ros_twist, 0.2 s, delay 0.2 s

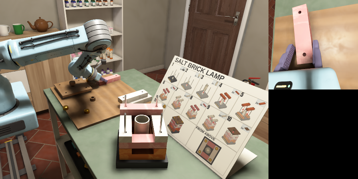R 594 144 41, 79 7 -61, 9 -100 1, 49. Base. Camera 119 -842 544, 51 73 -46, 83 -56 2

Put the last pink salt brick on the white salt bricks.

twist: {linear: {x: -0.004, y: 0.003, z: -0.004}, angular: {x: 0.00, y: 0.00, z: 0.00}}
gripper: {position: 0.049}
cmd_vel: {linear: {x: 0.000, y: 0.000}, angular: {z: 0.00}}
